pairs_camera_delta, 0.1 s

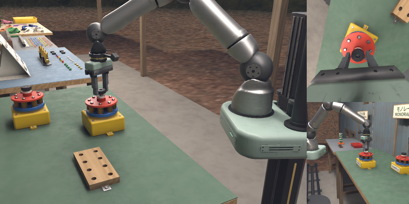R -210 -47 1166, 0 94 35, -52 30 -80, 48. Base. Camera 527, 0 -94 -35

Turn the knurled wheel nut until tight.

rotation rx=+0.0 ry=+5.6 rz=+2.1 grip=-40
